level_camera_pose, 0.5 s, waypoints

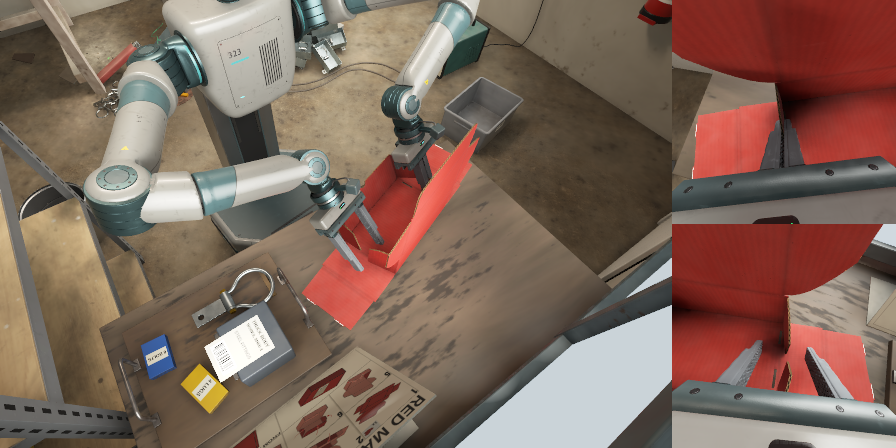R 80 778 385, 52 76 -39, -60 1 -80, 77. L 251 783 576, 40 87 -29, -60 0 -80, 2. Base. Camera 811, 0 86 51, 100 0 0
R520694346552576461440501420077 L563696394540587471440500420002 B500500500

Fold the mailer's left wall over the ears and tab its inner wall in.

R520688348563562453441500420015 L563697394539587471440501420000
